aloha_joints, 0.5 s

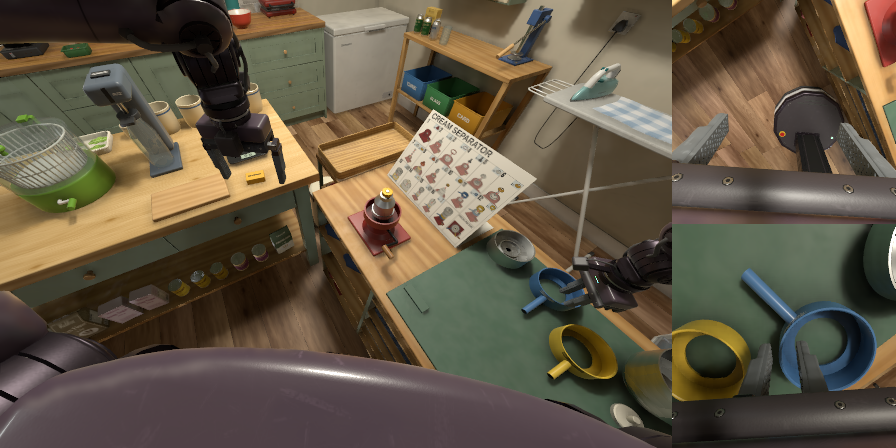R joints 101 82 -124 77 -67 7 2, 391 -582 96, 0 1 -100, 99 -12 0, 24. L joints 145 39 -131 107 -77 38 147, 461 220 374, 0 0 -100, 0 -100 0, 110. Torso joints 780. Base. Camera 127 7 691, 58 7 -81, 12 -99 0
[2.529, 0.673, -2.291, 1.862, -1.339, 0.660, 2.569, 1.00, 1.757, 1.433, -2.171, 1.340, -1.164, 0.122, 0.042, 0.22, 0.780, 0.000, 0.000, 0.000]

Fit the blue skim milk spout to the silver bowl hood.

[2.528, 0.673, -2.292, 1.861, -1.339, 0.660, 2.568, 1.00, 1.730, 1.443, -2.179, 1.271, -1.139, 0.150, -0.051, 0.22, 0.780, 0.000, 0.000, 0.000]
